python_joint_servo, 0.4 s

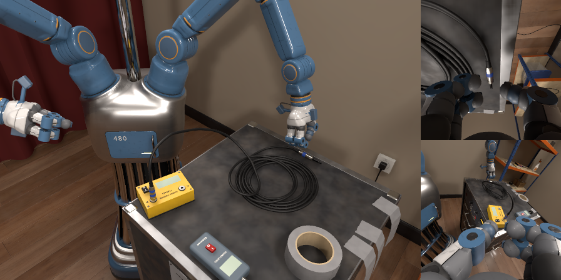R joints 15 32 8 99 44 73 -55, 462 -75 222, -12 92 -37, 92 24 30, 6, tips 0 -1 114, 15 28 95, -15 28 95. L joints 59 19 7 109 -22 19 -83, 330 571 59, 27 19 -94, -69 72 -5, 24, tips 0 24 108, 16 -22 109, -15 -23 109. Torso joints 230. Camera 1083 259 656, -79 2 -62, 3 100 0
right.servo_j([0.268, 0.562, 0.143, 1.721, 0.764, 1.275, -0.958])
right.gripper.move(0.006)
right.move_thumb(0.000, -0.001, 0.114)
right.move_index(0.015, 0.028, 0.095)
right.move_middle(-0.015, 0.028, 0.095)
left.servo_j([1.037, 0.329, 0.121, 1.911, -0.387, 0.323, -1.454])
left.gripper.move(0.024)
left.move_thumb(0.000, 0.024, 0.108)
left.move_index(0.016, -0.022, 0.109)
left.move_middle(-0.015, -0.023, 0.109)
torso.move(0.230)

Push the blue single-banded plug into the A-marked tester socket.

right.move_thumb(0.000, -0.001, 0.115)
right.move_index(0.015, 0.027, 0.096)
right.move_middle(-0.015, 0.027, 0.096)
left.servo_j([1.025, 0.341, 0.114, 1.893, -0.393, 0.344, -1.445])
left.move_middle(-0.015, -0.022, 0.109)
